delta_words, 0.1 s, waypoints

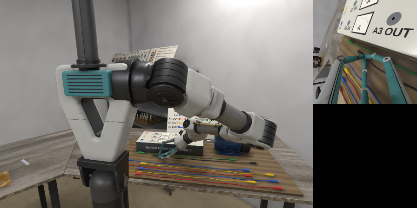R 9 537 1027, -71 63 33, 57 78 -27, 0, tips 0 -5 200, 4 2 201, -7 2 201. Base. Camera 1461, -1 21 98, 100 3 0

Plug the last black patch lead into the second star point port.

R left 1 up 6 tipaway 0 open 13t500512496i485491494m516492494 B500499500
